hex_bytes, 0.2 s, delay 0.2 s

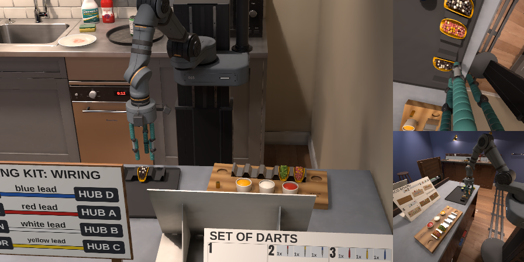R -207 962 1615, 1 100 0, -83 1 56, 43. Base. Camera 1917, -1 48 88, 100 3 0

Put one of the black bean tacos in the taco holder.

800800800800800800A9F800800800
